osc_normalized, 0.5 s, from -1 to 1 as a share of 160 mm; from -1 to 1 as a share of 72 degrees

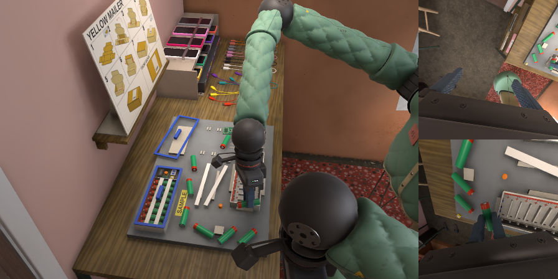R 667 170 83, -5 22 -97, 24 -94 -22, 17. L 631 536 325, 0 0 -100, 0 -100 0, 110. Camera 741 787 865, 4 -74 -67, -100 -4 -2

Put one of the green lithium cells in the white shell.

[0.020, -0.201, -0.091, 0.198, 0.013, -0.257, 0.74, -0.009, 0.012, 0.000, 0.000, 0.000, 0.000, -1.00]
